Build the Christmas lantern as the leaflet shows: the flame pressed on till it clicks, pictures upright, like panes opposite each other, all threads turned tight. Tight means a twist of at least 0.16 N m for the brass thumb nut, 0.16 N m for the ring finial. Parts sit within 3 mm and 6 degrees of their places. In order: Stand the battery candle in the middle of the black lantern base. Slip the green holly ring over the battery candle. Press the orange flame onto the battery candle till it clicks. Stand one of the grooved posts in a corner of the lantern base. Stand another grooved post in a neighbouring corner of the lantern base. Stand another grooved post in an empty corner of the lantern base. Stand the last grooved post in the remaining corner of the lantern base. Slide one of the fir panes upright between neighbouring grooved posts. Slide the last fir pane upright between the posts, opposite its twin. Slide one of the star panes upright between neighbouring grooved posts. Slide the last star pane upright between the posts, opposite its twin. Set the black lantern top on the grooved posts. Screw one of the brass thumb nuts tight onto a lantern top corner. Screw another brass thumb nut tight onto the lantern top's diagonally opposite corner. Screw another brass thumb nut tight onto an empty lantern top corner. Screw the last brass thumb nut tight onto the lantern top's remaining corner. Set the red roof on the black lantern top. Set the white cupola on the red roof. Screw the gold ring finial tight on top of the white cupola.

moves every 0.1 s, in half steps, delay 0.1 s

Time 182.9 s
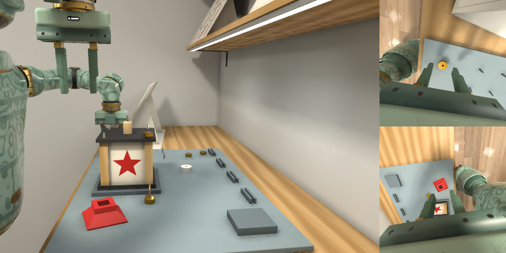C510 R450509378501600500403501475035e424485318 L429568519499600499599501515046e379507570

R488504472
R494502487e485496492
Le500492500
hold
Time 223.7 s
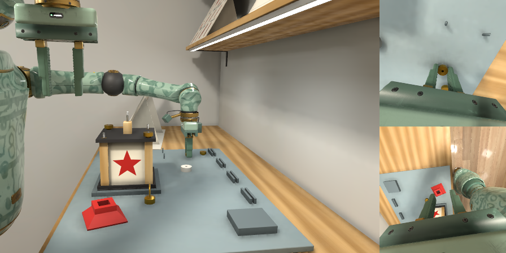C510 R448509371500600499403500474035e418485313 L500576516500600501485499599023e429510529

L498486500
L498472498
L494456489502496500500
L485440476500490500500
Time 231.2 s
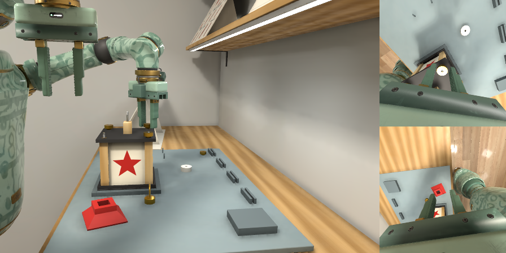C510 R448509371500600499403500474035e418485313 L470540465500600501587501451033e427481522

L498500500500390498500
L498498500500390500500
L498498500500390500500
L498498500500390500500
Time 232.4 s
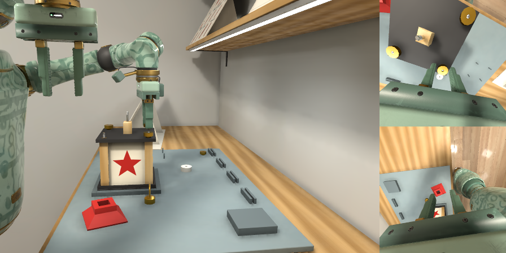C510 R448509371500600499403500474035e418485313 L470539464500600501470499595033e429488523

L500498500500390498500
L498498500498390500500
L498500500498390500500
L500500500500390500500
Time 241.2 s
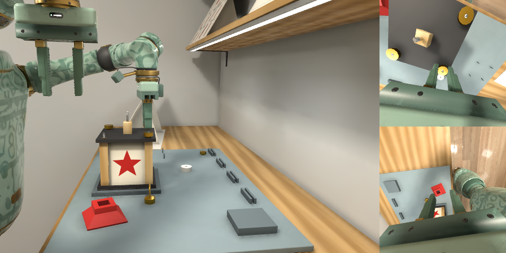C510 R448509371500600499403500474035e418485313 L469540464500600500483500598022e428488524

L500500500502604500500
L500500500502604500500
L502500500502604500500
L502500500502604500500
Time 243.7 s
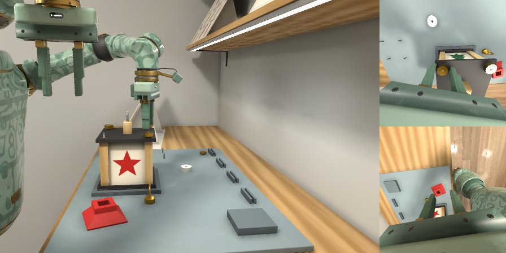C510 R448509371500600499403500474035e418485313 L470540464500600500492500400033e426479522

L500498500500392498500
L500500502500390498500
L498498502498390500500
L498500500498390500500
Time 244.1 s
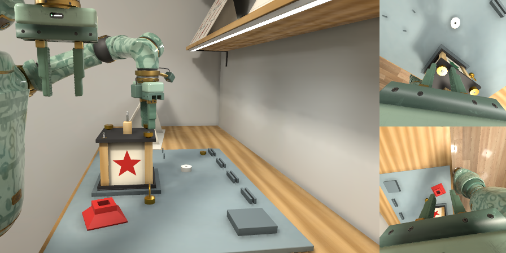C510 R448509371500600499403500474035e418486313 L470540464500600501562501422033e426480522

L498500500500390500500
L498500500500390500500
L498498500500390498500e503514507
L498498502500390498500
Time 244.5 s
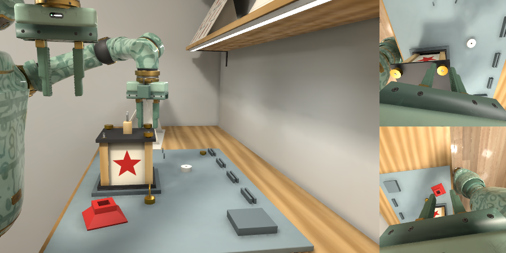C510 R448509371500600499403500474035e418486313 L470540464500600501600500494033e427482522

L498500502498390500500
L500500500498390500500
L500500500500390500500
L498498500500390498500
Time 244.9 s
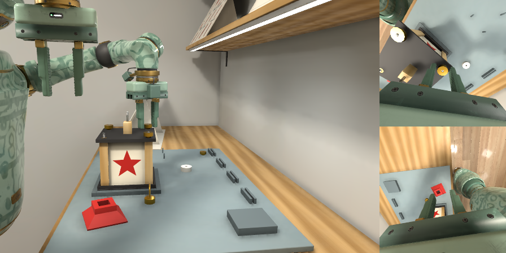C510 R448509371500600499403500474035e418485313 L470540465500600501572500569033e428485523

L498500500500390498500
L498500500500390500500
L500500500500388500500
L498498498500390500500
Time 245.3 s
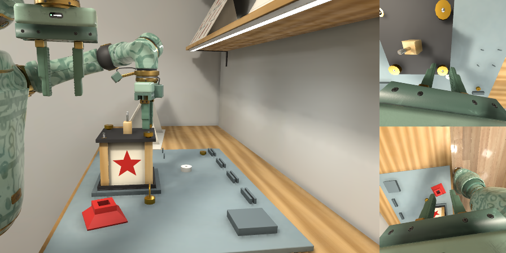C510 R448509371500600499403500474035e418485313 L470540464500600501497499600033e428487523

L498498498500390500500
L498500500500390500500
L500500500500390498500
L498500500500390498500
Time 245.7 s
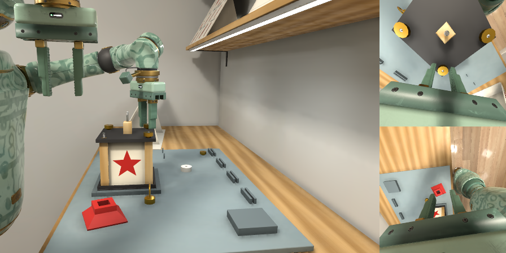C510 R448509371500600499403500474035e418485313 L470540464500600501424499565033e429490523

L498498500498390500500e506524501
L500500500498390500500
L500500500500390500500
L498500500500398500500
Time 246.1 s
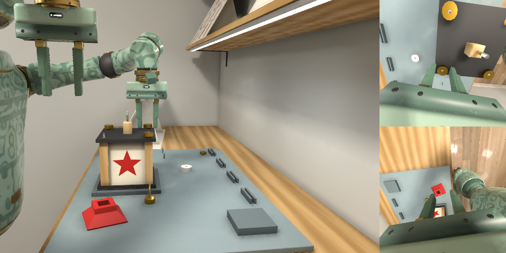C510 R448509371500600499403500474035e418485313 L470540464500600501401500488033e430494524

L498498500500436500500
L498500500500478500467
L500498500500506500500
L498500500500526500500
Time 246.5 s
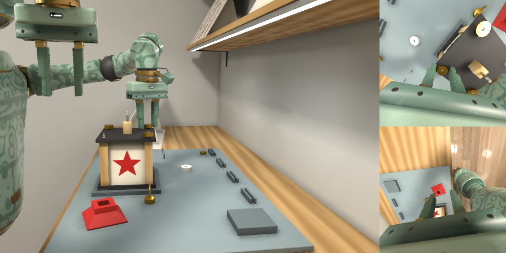C510 R448509371500600499403500474035e418485313 L470540464500600501419501442023e431497523

L498500500500558500500
L498500500500588500500
L498500500500600500500
L498500500502602500500
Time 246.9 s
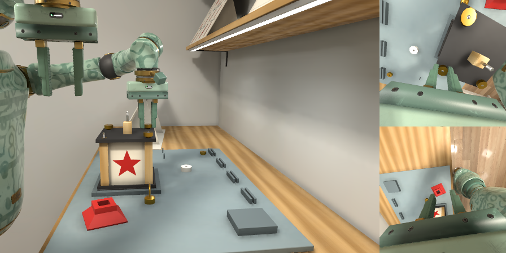C510 R448509371500600499403500474035e418485313 L470540464500600501402500479022e430495524

L500500500502604500500
L500500502502604500500
L500500502502604500500
L500500502502602500500
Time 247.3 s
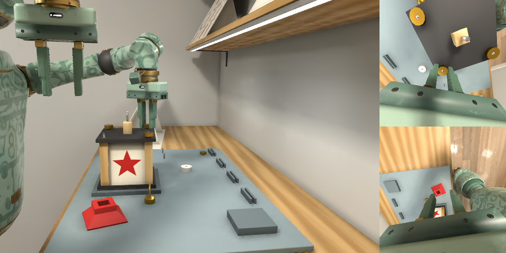C510 R448509371500600499403500474035e418485313 L469540464500600501415500553022e429491524

L500500500502602500500
L500500500502604500500
L500500500502602500500
L502500500502602500500
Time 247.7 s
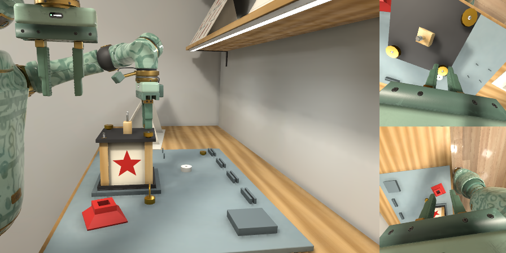C510 R448509371500600499403500474035e418485313 L469540464500600500468500595022e428487524

L502500500502604500500
L502500500502604500500
L502500500502602500500
L502500498502602498500
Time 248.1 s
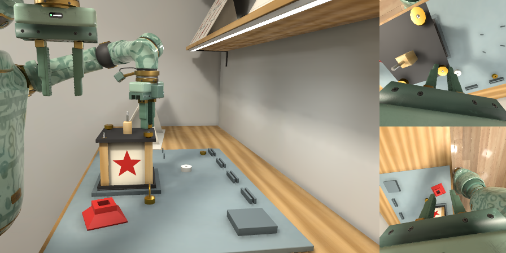C510 R448509371500600499403500474035e418485313 L469540465500600501552500585022e428485523

L502500498500604498500
L500500498500604500500
L500500498500604500500
L500500498500604500500
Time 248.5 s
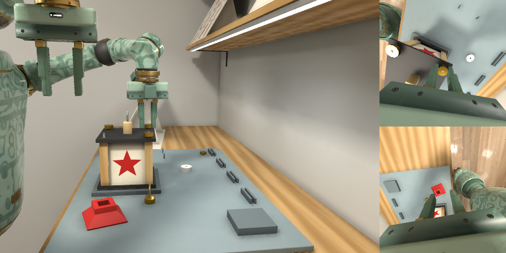C510 R448509371500600499403500474035e418485313 L470540465500600501597500524022e427482523

L500500498500602500500
L500500498502602500500
L500500498502604500500
L498500498500604500500
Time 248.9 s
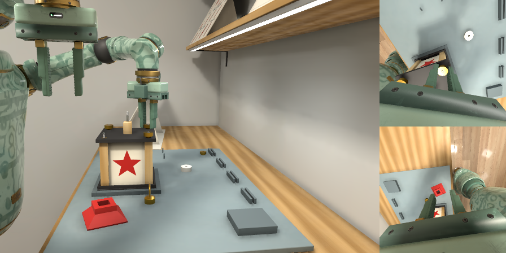C510 R448509371500600499403500474035e418485313 L470540465500600501586500450022e426481522

L498500498500602500500
L498500498502604500500
L498500498502604500500
L498500498502596500500
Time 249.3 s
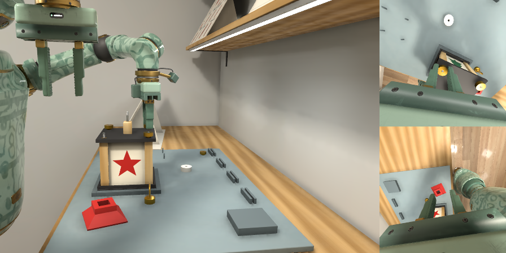C510 R448509371500600499403500474035e418485313 L470540464500600501526501403022e426479522

L498500498502560500500
L498500500502522500500
hold
hold
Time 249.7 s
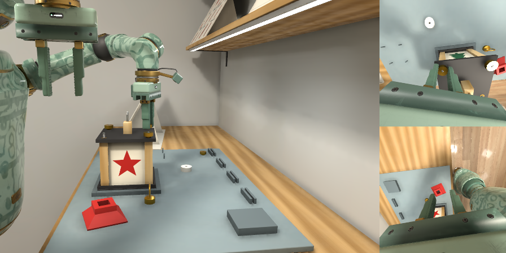C510 R448509371500600499403500474035e418485313 L470540464500600501480501402022e426479521

L498500500500490500511
L498500500500474500500
L498500500500440500500
L500498500500406500500
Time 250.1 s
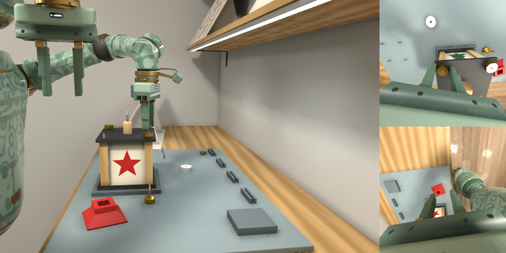C510 R448509371500600499403500474035e418485313 L470540464500600500488500401033e426479522

L500498500500392500500e504510501
L500500500500390500500
L500500502500390500500
L498498502500390498500
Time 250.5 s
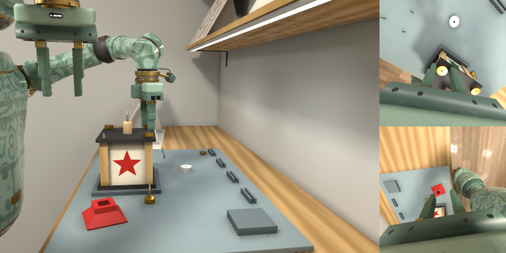C510 R448509371500600499403500475035e418486313 L470540464500600501560501420033e427481522

L498498500500390498500
L498500500498390500500
L498500500498390500500
L498498502500390500500
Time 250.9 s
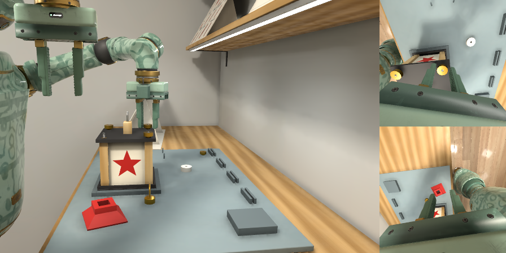C510 R448509371500600499403500474035e418486313 L470540464500600501598500480033e427482522

L498498500500390500500
L498500500500390498500e505516505
L498500500500390498500
L500500500500390500500
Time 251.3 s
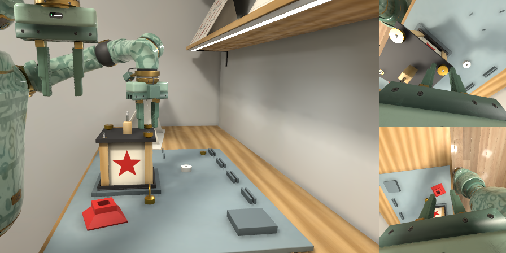C510 R448509371500600499403500474035e418486313 L470540464500600501574499567033e428484523

L500500500500388500500
L498500500500390498500
L496498499498390498500
L498498500498390500500
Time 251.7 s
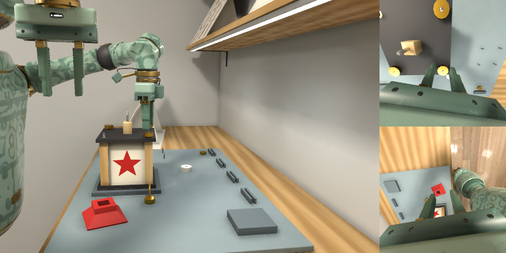C510 R448509371500600499403500474035e418485313 L470540464500600501500499600033e428487523

L500500500500390500500
L500500500500390500500
L498498500500390500500
L498498500500390500500
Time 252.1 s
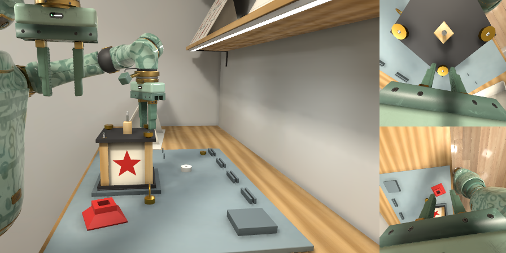C510 R448509371500600499403500474035e418485313 L470540464500600501426500568033e429490524

L500500500500390500500
L500500500500390500500
L498500500500390500500
L498500500500396498500e506526499
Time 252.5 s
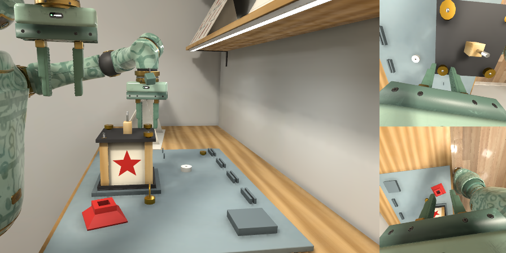C510 R448509371500600499403500474035e418485313 L470540464500600501400500491033e430493524

L500500498500436498500
L500500500500480500467
L498498500500506500500
L498498500500524500500
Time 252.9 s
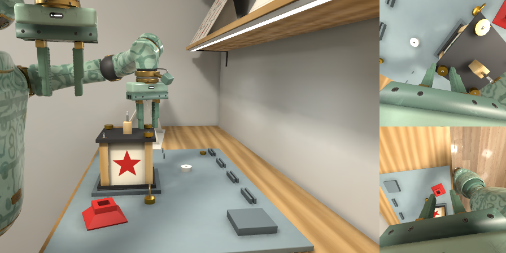C510 R448509371500600499403500474035e418485313 L470540464500600501416501445031e431497523

L498498500500558500500
L498498500500588500500
L498498500500602500500
L498498500500604500500
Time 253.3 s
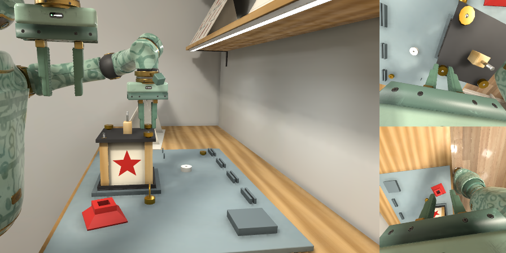C510 R448509371500600499403500474035e418485313 L470540464500600501402501482022e430494524

L498498500502604500500
L498498502502604500500
L500498502502604500500
L500498500502604500500
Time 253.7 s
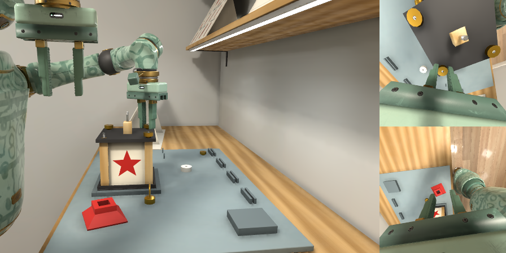C510 R448509371500600499403500474035e418485313 L469540464501600501418500557022e429491524

L500498500502604500500
L500498500502604500500
L500498500502604500500
L500498500502604500500
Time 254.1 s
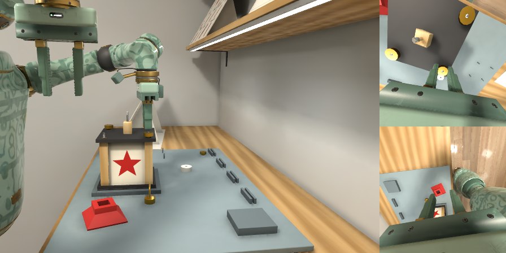C510 R448509371500600499403500474035e418485313 L469540464500600500473500596022e428488524

L500498500502604500500
L502498500502604500500
L502498500502604500500
L502498498502604498500
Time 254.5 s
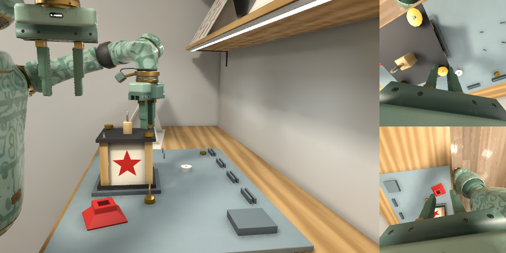C510 R448509371500600499403500474035e418485313 L469540464500600500557500582022e428485523

L500498498500604498500
L500498498500604500500
L500498498500606500500
L500498498500606500500
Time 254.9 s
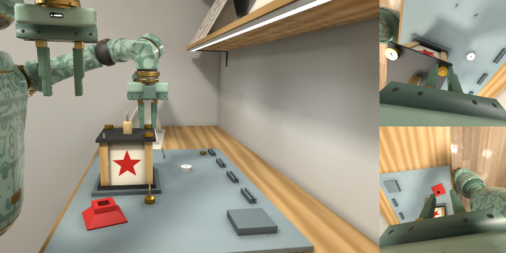C510 R448509371500600499403500474035e418485313 L470540465500600501596500528022e427483523

L500498498500604500500
L500498498500604500500
L500498498502604500500
L498498498502600500500
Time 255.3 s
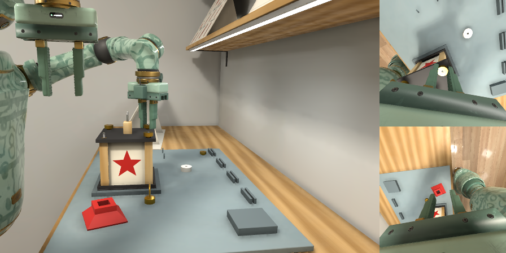C510 R448509371500600499403500474035e418485313 L470540465500600501582500443022e426481522

L498498498500580500500
L498500498500558500500
L498498498500548500500
L498498498500544500500
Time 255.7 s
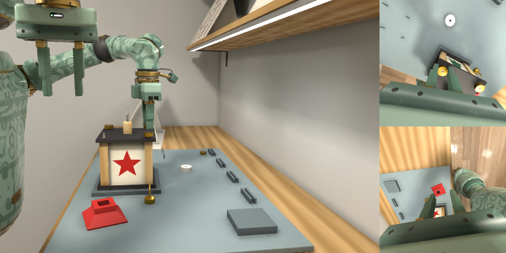C510 R448509371500600499403500474035e418485313 L470540464500600501540501408022e426480522

L498498498502546500500
L498498498502542500500
L498498498500526500500
hold
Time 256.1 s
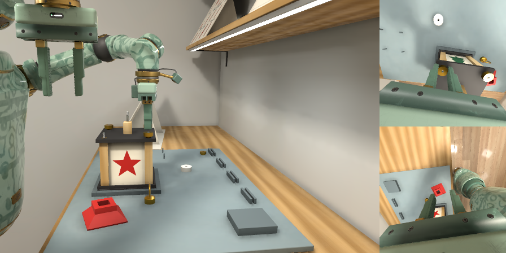C510 R448509371500600499403500474035e418485313 L470540464500600501504501400022e426479521

L498498500500504500500
hold
hold
L498498498500502500513
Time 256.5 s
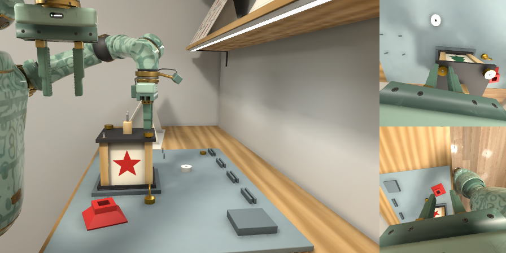C510 R448509371500600499403500474035e418485313 L470540464500600501500501400022e426479521

hold
L498500500
hold
hold
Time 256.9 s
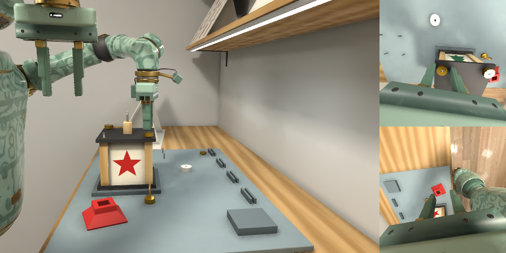C510 R448509371500600499403500474035e418485313 L470540464500600501499501400035e426479521

hold
hold
L498486500
L500474502
L501466504
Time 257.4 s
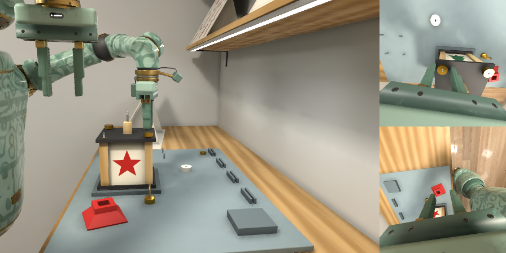C510 R448509371500600499403500474035e418485313 L470540464500600501499501400035e426479521

L507466509
L522466528
L539472548500498498500
L553488564501494494500
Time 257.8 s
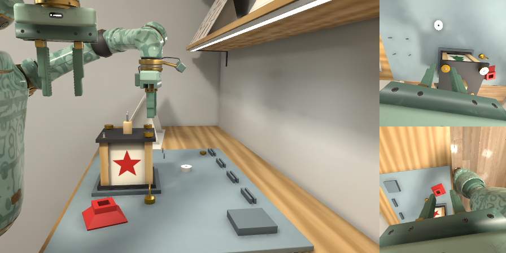C510 R448509371500600499403500474035e418485313 L473532468500600501499501400035e424475521

L560508574501490492511
L562524574502486488500
L562534574502484484500
L560540572503482482500
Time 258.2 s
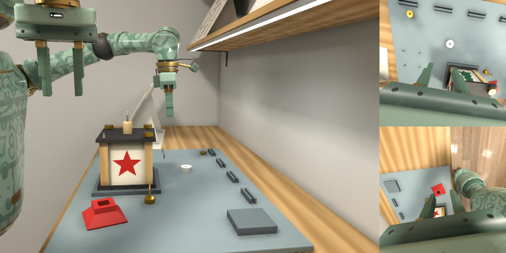C510 R448509371500600499403500474035e418485313 L486534484507600502507501400046e424478525

L558546571501480482500
L556552571503480482500
L554554571505480481500
L551556566505482481500
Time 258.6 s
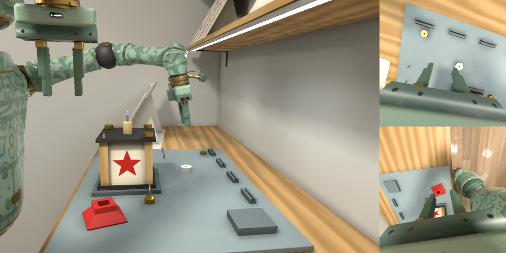C510 R448509371500600499403500474035e418485313 L499545500519598505522501402046e424485530

L547558566505482482500
L545562565505482482500
L541562563504484484500
L533554553504488488500
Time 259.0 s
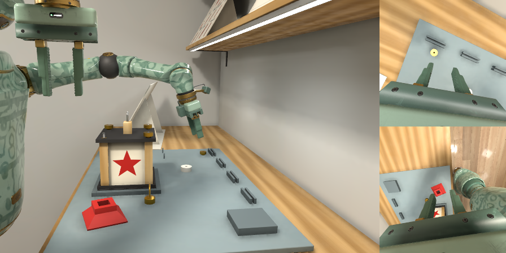C510 R448509371500600499403500474035e418485313 L509558514529595512534501406046e426494533

L524546542503492490500
L514532528501494492500
L508520517
hold
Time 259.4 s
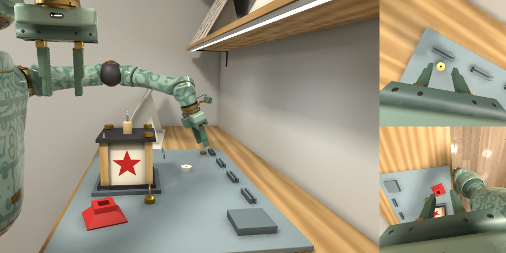C510 R448509371500600499403500474035e418485313 L514567522534593515540500408046e427501534

L500502500
hold
hold
hold
L498506500
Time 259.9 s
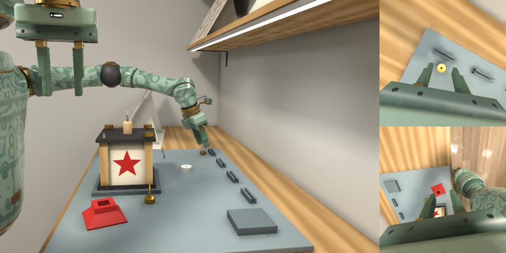C510 R448509371500600499403500474035e418485313 L514567523534593515540500408046e427502534

L498516500
L500526500
L500532500
L500526500
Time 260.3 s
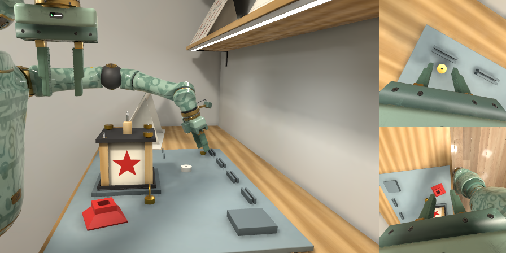C510 R448509371500600499403500474035e418485313 L514572523534593515540500408046e427504534

L498516500
hold
hold
hold
L500498502500500500460
